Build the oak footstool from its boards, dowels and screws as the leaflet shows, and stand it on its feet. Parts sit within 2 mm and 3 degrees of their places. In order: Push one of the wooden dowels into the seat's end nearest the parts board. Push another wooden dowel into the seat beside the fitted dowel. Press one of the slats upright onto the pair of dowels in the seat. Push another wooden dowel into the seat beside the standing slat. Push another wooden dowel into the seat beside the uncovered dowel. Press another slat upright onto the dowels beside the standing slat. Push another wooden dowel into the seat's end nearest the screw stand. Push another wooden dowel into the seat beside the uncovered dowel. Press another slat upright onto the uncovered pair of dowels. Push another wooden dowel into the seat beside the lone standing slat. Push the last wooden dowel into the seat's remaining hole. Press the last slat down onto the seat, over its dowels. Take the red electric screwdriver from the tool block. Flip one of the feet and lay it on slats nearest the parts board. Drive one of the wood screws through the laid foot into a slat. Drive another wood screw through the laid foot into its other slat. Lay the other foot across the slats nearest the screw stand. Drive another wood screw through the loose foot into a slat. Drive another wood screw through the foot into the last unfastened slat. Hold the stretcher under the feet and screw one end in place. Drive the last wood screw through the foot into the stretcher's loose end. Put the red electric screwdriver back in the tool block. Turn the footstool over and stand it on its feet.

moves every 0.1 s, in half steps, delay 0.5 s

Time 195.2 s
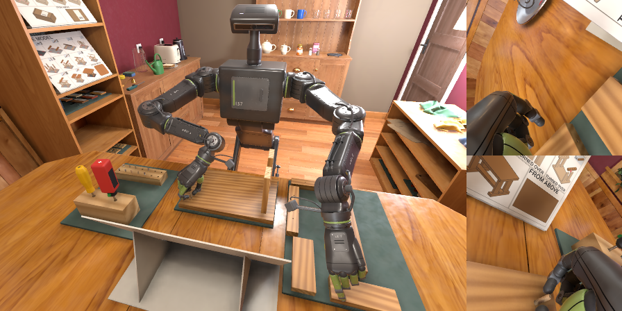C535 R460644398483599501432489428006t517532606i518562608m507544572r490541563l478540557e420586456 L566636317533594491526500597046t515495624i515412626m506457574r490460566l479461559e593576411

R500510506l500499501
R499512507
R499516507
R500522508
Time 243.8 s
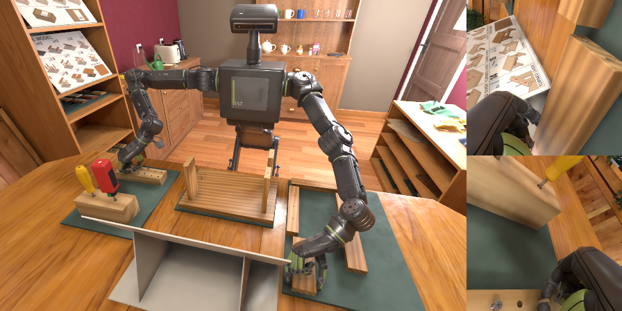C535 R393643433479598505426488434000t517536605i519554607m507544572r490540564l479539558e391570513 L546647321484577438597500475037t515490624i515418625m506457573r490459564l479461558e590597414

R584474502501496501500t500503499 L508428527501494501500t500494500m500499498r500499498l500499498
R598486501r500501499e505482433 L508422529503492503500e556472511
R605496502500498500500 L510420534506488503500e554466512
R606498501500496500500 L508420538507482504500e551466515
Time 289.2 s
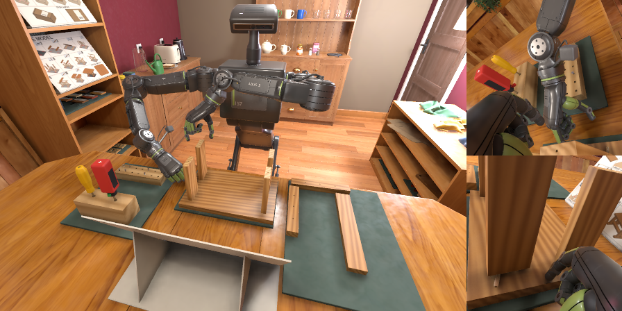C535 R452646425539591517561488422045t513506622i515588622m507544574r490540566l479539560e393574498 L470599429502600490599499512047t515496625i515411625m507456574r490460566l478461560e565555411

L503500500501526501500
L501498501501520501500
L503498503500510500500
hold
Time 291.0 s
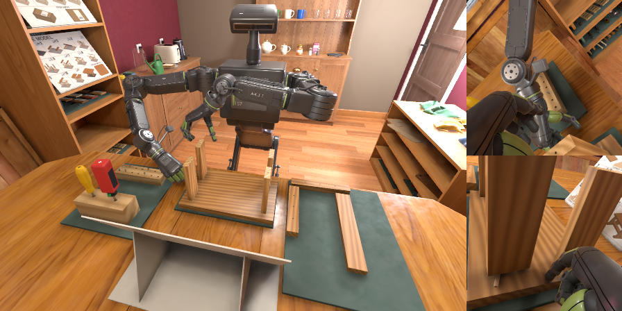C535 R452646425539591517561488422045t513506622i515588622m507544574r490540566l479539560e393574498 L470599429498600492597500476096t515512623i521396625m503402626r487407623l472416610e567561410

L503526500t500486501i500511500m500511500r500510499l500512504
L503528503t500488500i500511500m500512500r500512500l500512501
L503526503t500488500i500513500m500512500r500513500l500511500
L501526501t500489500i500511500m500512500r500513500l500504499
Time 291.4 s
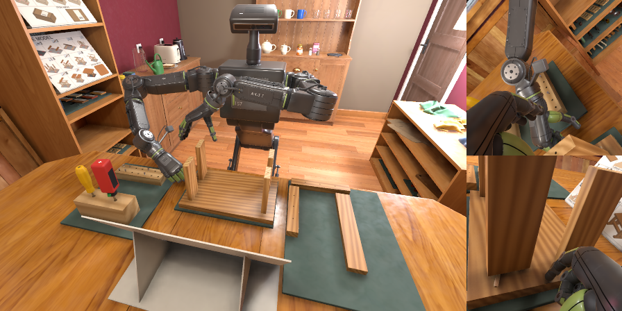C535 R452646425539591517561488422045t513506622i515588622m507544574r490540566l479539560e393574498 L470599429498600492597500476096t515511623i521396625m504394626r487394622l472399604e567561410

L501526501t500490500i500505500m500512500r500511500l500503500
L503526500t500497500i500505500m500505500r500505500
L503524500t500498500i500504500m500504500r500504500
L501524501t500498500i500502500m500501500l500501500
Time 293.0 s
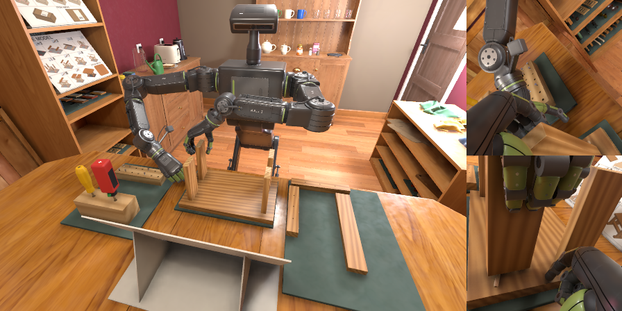C535 R452646425539591517561488422045t513506622i515588622m507544574r490540566l479539560e393574498 L470614429498600492597500476034t515478624i521429625m504428625r488428621l472426609e567570409

Lt500497500i500505500m500505500r500505500l501506500
Lt500496500i500505500m500505500r500505500l501506500
Li500500499m500501500r500505500l500506500
Ri499496500 Lt499496500i500499499r500505500l500506500
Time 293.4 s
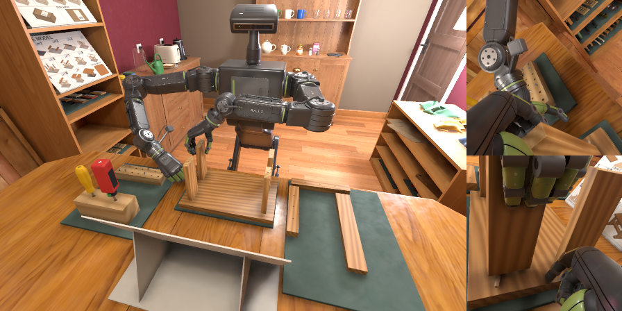C535 R452646425539591517561488422045t513506622i514588623m507544574r490540566l479539560e393574498 L470614429498600492597500476024t515474624i521435625m504435626r488434621l472432609e567570409

Lt500492498i500507498m500504498r500501500
Ri500496500 Lt502475491i499516495m500510496r500504498
Lt505461480i499524491m501514494r501507497
Lt506458477i499525489m501514493r501508497
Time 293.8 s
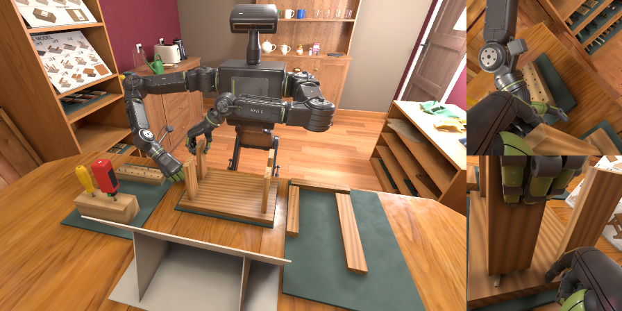C535 R452646425539591516561488422045t513506622i515588623m507544574r490540566l479539560e393574498 L470614429498600492597500476016t516470624i521439626m504440626r488440622l473440609e567570409

Lt506458476i499526488m501515493r501507497l500501500
hold
Lt505459477i500527488
hold
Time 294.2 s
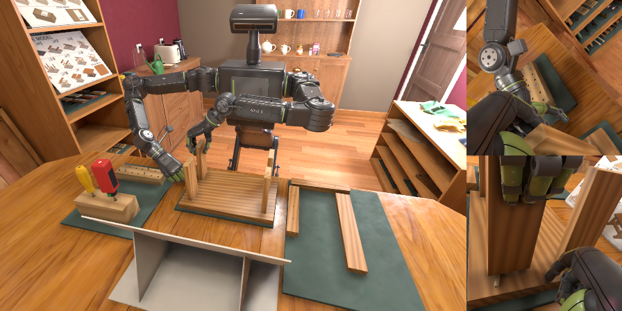C535 R452646425539591517561488422045t513506622i515588623m507544574r490540566l479539560e393574498 L470614429498600492597500476012t515468624i521440625m504440625r487441622l473445609e567570409

hold
R502514507 L503496500
R503516508 L503490500
Ri498496500 L501486499
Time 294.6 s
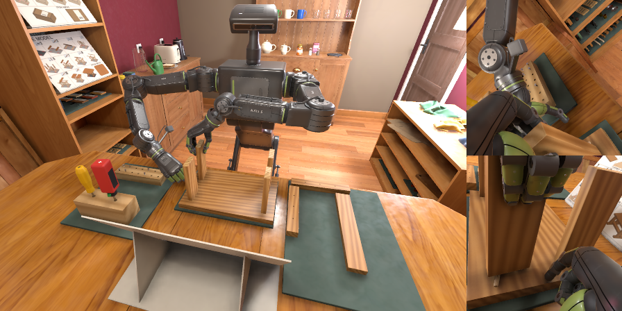C535 R452646425539591517561488422045t513506622i515588622m507544574r490540566l479539560e393574498 L469614429498600492597500476011t516466624i520440626m505441625r487442621l472446609e567570409

L501482499
Ri498496500 L501478499
L500474500
L500472500
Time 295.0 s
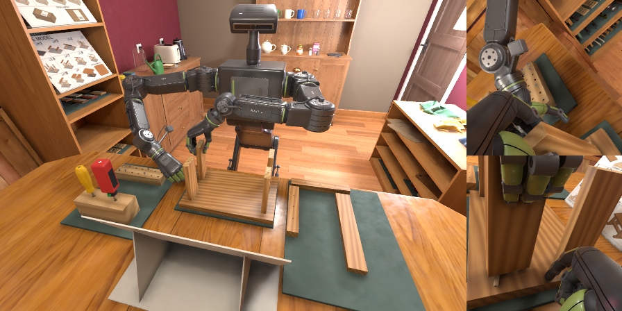C535 R452646425539591516561488422045t513506622i516588622m507544574r490540566l479539560e393574498 L470614429498600492597500476011t517466624i521440626m505441626r487442621l472446609e567570409

L500470500
hold
Ri498496501
Lt504459476m499514493r500504499
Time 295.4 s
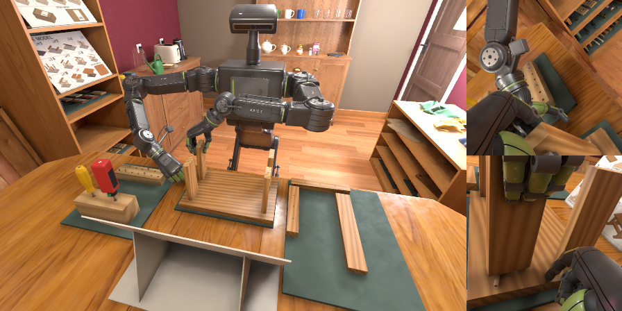C535 R452646425539591516561487422046t513506622i515589622m507544574r490540566l479539560e393574498 L470613429499600492597499476011t517466624i521439626m505440626r487442621l472446609e567570409

hold
hold
hold
R502506507t501503496i500491491 L503478500t502461478r501504499
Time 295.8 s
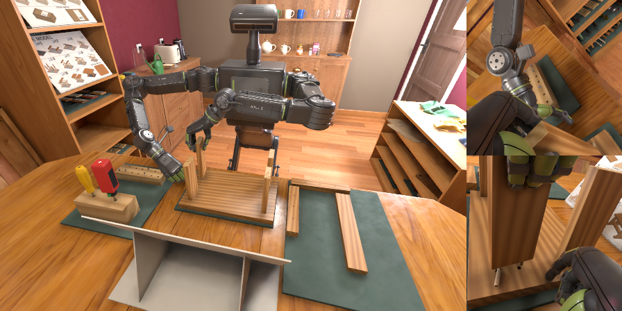C535 R452646425539591516561488422046t513506622i515589622m507544574r490540566l479539560e393574498 L470609429498600492597500476011t518466624i521440626m505441626r488443621l472446609e567568409

R502496507t502510488i501487486 L507460498t501463480i499528487m502513494
R502486504t502512485i502488487 L526460486e523476499
R502472504t502510489i502492494 L550470476t500464481i499527488m502512494
R500460511t501508495i501492499e495480514 L571480465t500465482i499526488
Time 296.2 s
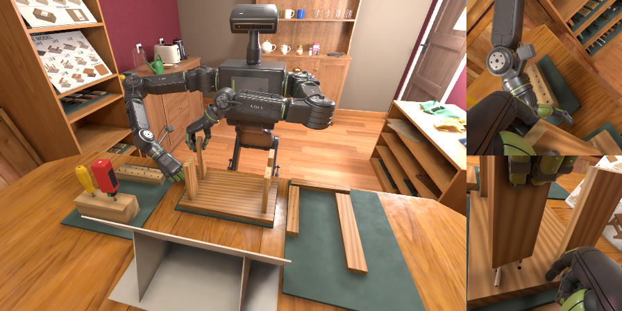C535 R452646425539591516561487422046t513506622i515589622m507544574r490540566l479539560e393574498 L469610429498600492597500476010t519466623i520439626m502442626r487444621l472446609e567568409

R498450520t502511499i502488500e494478527 L578490461t499465482
R498448523501506499500i500495500 L579496456
R501454523501514499500t501507500i501495500 L578498458
R508474515504522498500t500504500i500498500 L578498458
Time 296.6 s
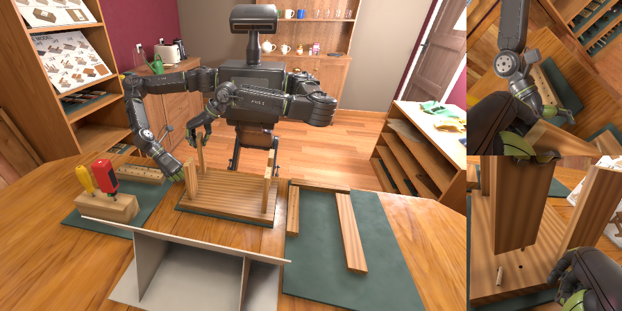C535 R452645426538591518562490422027t516517609i516575608m507544574r490540566l479539560e392573499 L473603427498600491597500476010t519466623i521439626m503442626r488444621l472446609e572564409

R514494508504528498500t499498499i501494498m500500499r500500499l500500499 L578494458t499466483i499525489m501511494
R520504505503530497500t500498500i500499500m499500500r500500501l500499500 L579496456
R520506505504530496500t500502499i500496499r500500499 L578496458
R519504506506530497500t501511496i501491496m500500497r500501498l501500498 L567496464
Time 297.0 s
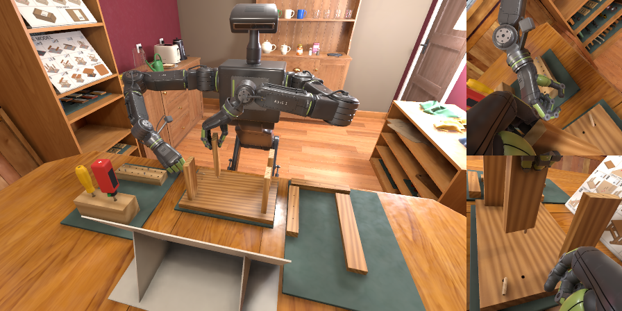C535 R451635430539591517559490420011t518528606i517565608m507544574r490540566l479539560e391569507 L489602417497600491597500476011t518466623i521439626m503442626r488444621l472446609e590566410

R519502506504532498500t500502500i500499500m501500500r500501500l501500500e500504514 L553496473e539498514
R520504508503532497500i499505502m500500501r500500501e499510513 L531498485
R520506508504532496500l500500501 Lt498466483m501511495
R519504506504532496500 L501496501
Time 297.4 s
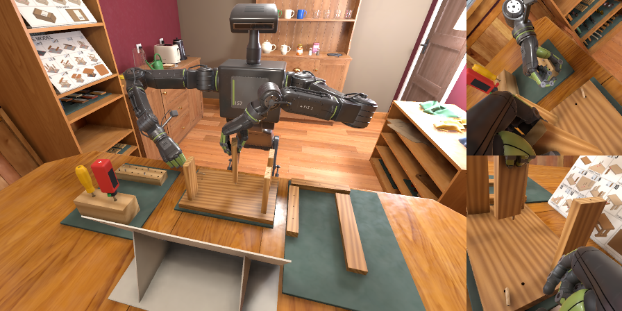C535 R454634431543590511541492409009t517528606i518561607m506544574r490540566l478539559e391568512 L506601408497600491597500476011t518466624i522439626m503442626r488444622l472446609e604569414

R519504506504532498500i500501500
R520504505504532498500
R520504505503532497500
R517504505503532497500
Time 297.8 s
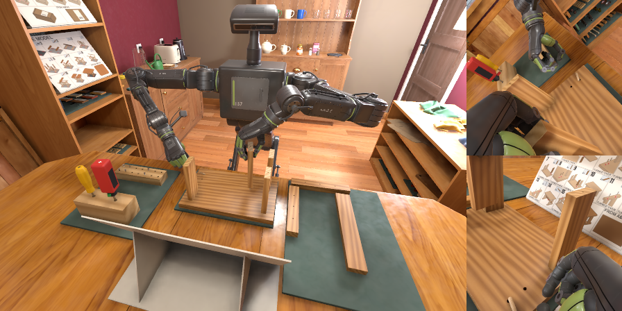C535 R458635432546589503518494402005t517532606i518561607m506543574r490540566l479539559e391570514 L515601403498600491597500476011t518466624i522439626m503442626r488444622l472446609e610569416

R517506505504532498500
R520508505504530498500
R519512504503528497500
R511526502503520497500
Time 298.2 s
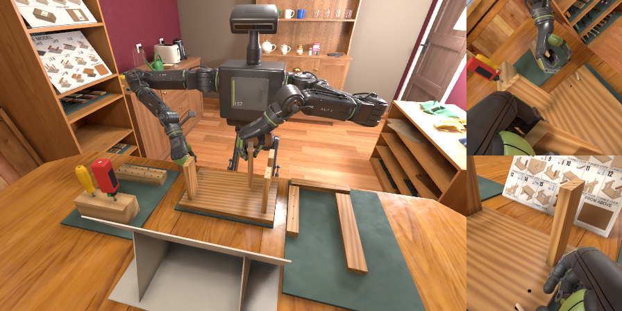C535 R462636433548588494494497400007t517531606i518563608m506543574r490540566l479539559e391573514 L515601403498600491597500476011t518467624i522439626m504441626r488444622l472446609e610569416

R506536503501510499500
R503524503
Lt497466483
R501500501
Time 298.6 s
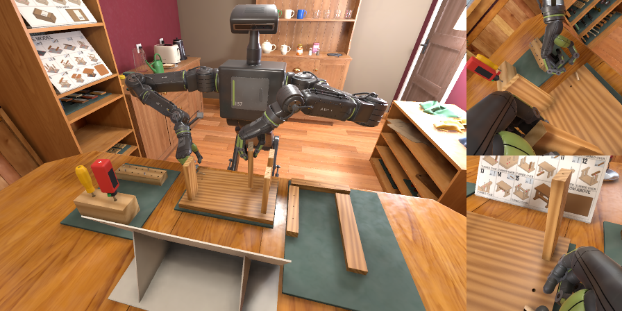C535 R466638433547587485471499404007t517531606i518563608m506543574r490540566l479539559e391576508 L515601403498600491597500476011t518467624i522439626m504441626r488444622l472446609e610569416

hold
hold
hold
R499506499
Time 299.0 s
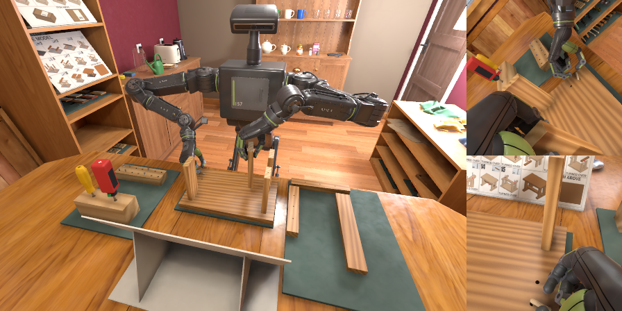C535 R467644433547586482464500407007t517531606i518563608m506543574r490540566l479539559e392580505 L515601403498600491597500476011t518467624i522439626m504441626r488443622l472446609e610569416

R497516497500498500500
R497518500
R500514503
R501510501
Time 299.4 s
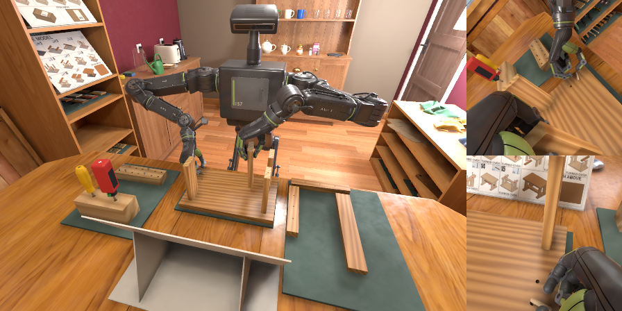C535 R467644433547587482464500407007t517531606i518563608m506543574r490540566l479539559e392580505 L515601403498600491597500476011t517467624i522440626m504441626r488443622l472446609e610569416

R501510501
R501506501
hold
hold
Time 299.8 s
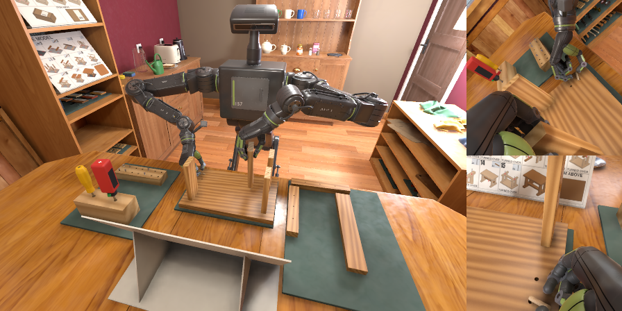C535 R467647433547587483465500406007t517531606i518563608m506543574r490540566l479539559e392581505 L515601403498600491597500476011t517467624i522440626m504441626r488443622l472446609e610569416

Rt500504501i500496501
hold
Ri500496501 Lr501506497
Rt499502500i500496500
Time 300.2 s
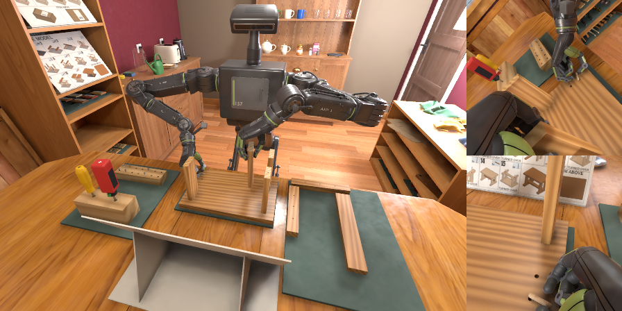C535 R467648433547586482465500406006t518532606i518562607m506543574r490540566l479539559e392581505 L515601403498600491597500476011t517467624i522440626m504441626r488443622l472446609e610569416

Rt499502500i500496500
Rt499497500i500496500
Ri500496501
Ri500496501
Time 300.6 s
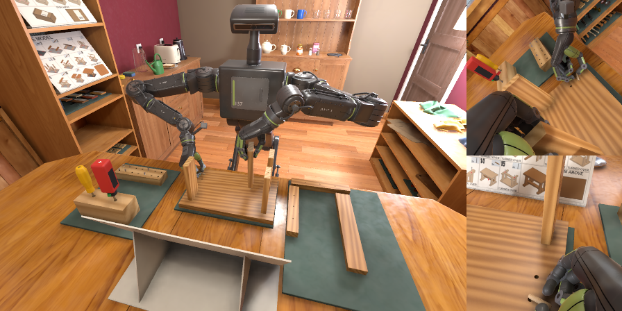C535 R467648433547586482465500406002t518535606i518559607m506543574r490540566l479539559e392581505 L515601403498600491597500476011t517467624i522440626m504441626r488443622l472446609e610569416

Ri500496501
Rt499501500i500499500
Rt500504499i501498499m500500498r500500497l500501498
Rt500504499m500500497l501500497
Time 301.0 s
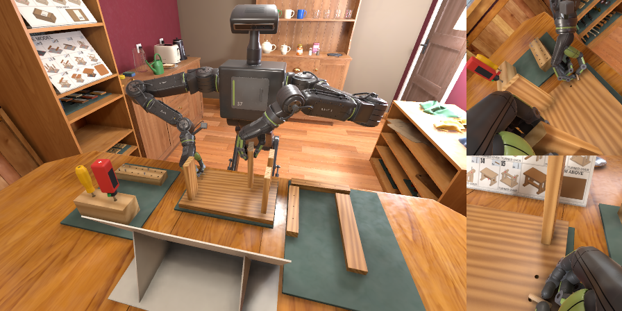C535 R467648432547587482465500406000t518534606i519555607m506543574r490540566l479539559e392582504 L515601403498600492597500476011t517467624i522440626m504441626r488443622l472446609e610569416

R500500503i500498499m500500497r500500497l501500497
R501496501t499503499m500500497r500500497l501500498
R501488501i500497499m500500497r500500497l500500498
R503478503t500503499m500500497r500500497l500500498e497484500
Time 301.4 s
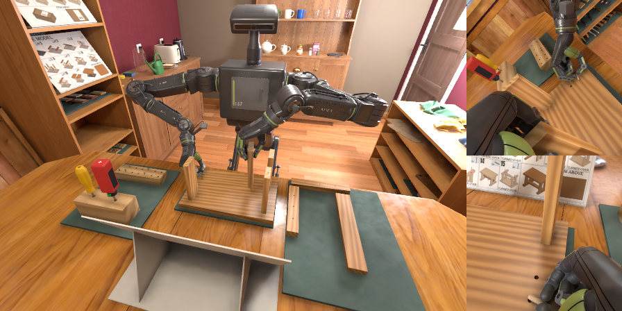C535 R467649433547586483465500406000t518535605i519552607m506543573r490540565l479539559e392582504 L515601403498600491597500476011t517467624i522440626m504441626r488443622l472446609e610569416

R502472504499500501500t500501500i500498499m500500497r500501498l500501498
R501470501m500501499l500501499
R501474501r500501500l500501500
Rt500502499m500500501l500500501
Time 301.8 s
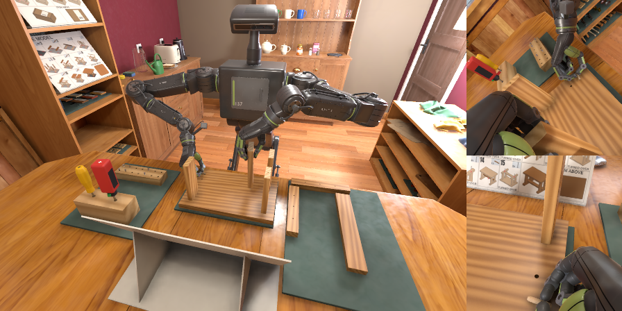C535 R467648433547587483465500406000t518536605i519552607m506543569r490540561l479539555e392581505 L515601402498600492597500476011t517467624i522440626m504441626r488443622l472446609e610569416

hold
hold
R484472496
R469444493499498504500
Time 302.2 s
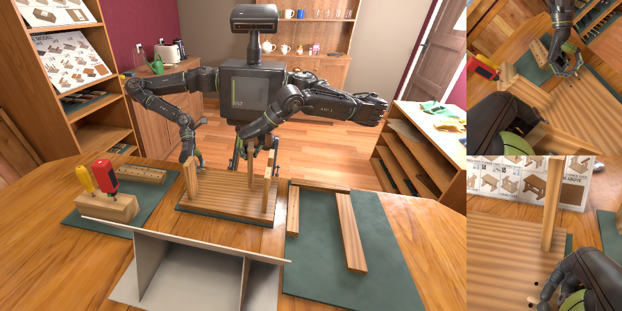C535 R467642433547587482465500406000t518536606i519552607m506544567r490541559l479540554e392578505 L515601403498600491597500476011t517467624i522440626m504441626r488443622l472446609e610569416

R459438494496492513500
R456448497494484521500 Lt499466483i497525488m501512494
R462468500494482527500
R472488501494482527500
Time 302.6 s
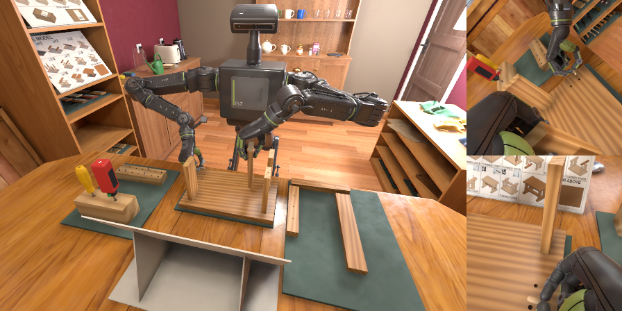C535 R465640432546587483465500406000t518536606i519552607m506544567r490541560l478540554e391577507 L515601402498600492597500476011t517467624i522440626m504441626r488443622l472446609e610569416

R476496502492482529500
R476498502493482531500
R476498502493480531500
R476498499492480529500
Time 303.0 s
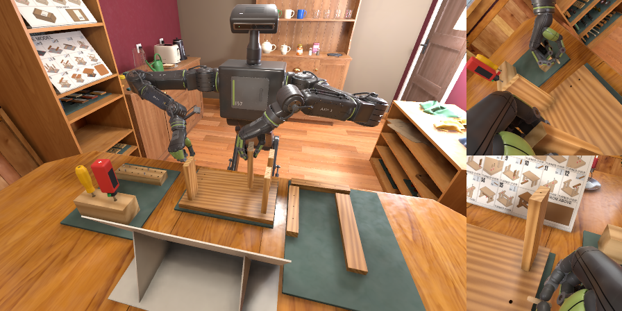C535 R455629431535592483475492404000t518536606i519552607m506544567r490541560l478540554e391572516 L515601403498600491597500476011t516468624i523441626m504442626r488443622l472446609e610569416

R474498495492482529500
R473498494492482529500 Lt501464483i497524489m501511495
R474498495492482529500
R474498495492482529500 Li498523490
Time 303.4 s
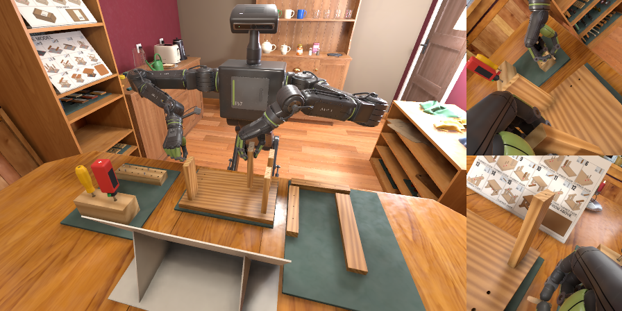C535 R449629431516597482492484402000t518536606i519552607m506544567r490541560l478540554e391571519 L515601403498600492597500476011t516468624i523441626m504442626r488443622l472446609e610569416

R473498497494482530500 Li501521491r500504498
R473498497492482529500
R474498495492482529500 Li500523490m500510496
R474500495492482529500 Li501522491r500503499
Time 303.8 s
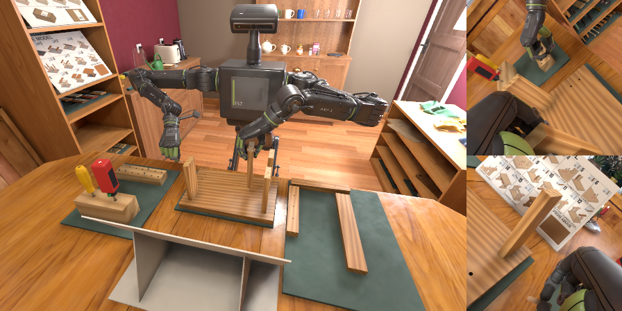C535 R442629430498598478510479403000t518536606i519552607m506544567r490541560l478540554e391571521 L515601403498600491597500476011t516468624i519440626m505442626r488444621l472446609e610569416

R474500495492482529500 Li504520492m500510495r500502499
R473498497492482529500
R472498495492482529500 Li503522491m501511495
R473500497492482529500 Lt500465483i499524489
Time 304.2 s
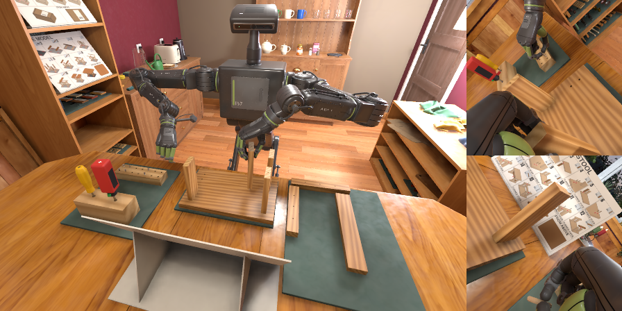C535 R435629429480594472528478407000t518536606i519552607m506544567r490541560l478540554e391572524 L515601403498600491597500476011t516467624i516440625m505442626r488445620l472446609e610569416

R473502497494482530500
R473500497494480530500 Li502523490m500511495
R472500495492480529500
R472500495492482529500 Li503522491r501503499
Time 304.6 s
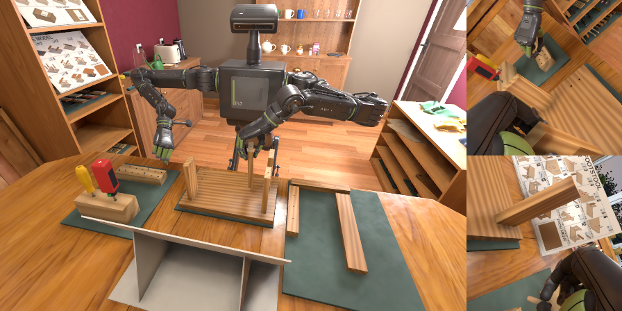C535 R428629427465586463546481413000t518536606i519552607m506544567r490541560l478540554e392572526 L515601403498600491597500476011t516467624i521440626m504441626r487443621l472446609e610569416

R473502497492482529500
R474506498494484527500
R480524498495488520500 Lt502465483i496525488
R489538498496492513500
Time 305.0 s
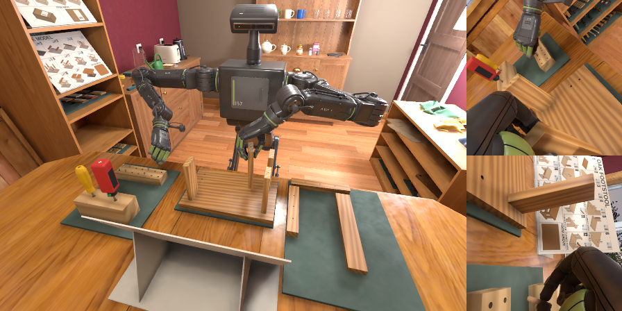C535 R421630425453575453561489422000t518536606i519552607m506544567r490541560l478540554e392572529 L515601403498600492597500476011t515467623i515440626m504442626r487444620l472446609e610569416

R497528500
R501510501 Lt503464483i498523490
Ll501502499
R503496503
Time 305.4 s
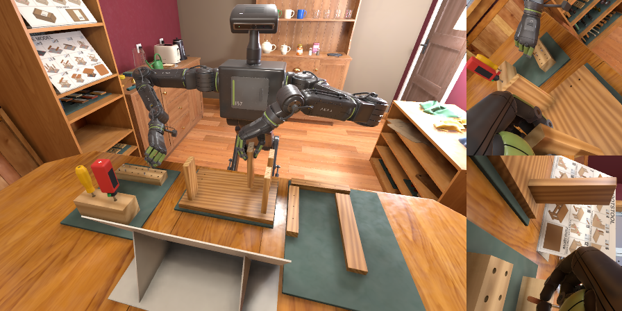C535 R415632424446563444571499430000t518536606i519552607m506544567r490541560l478540554e392573531 L515601403498600491597500476012t515468624i524441626m505441626r488442622l472445609e610569416

Lt504464482i502521491
hold
hold
R501498501 Lt504465483i503522491m501511494r500502499l499500500
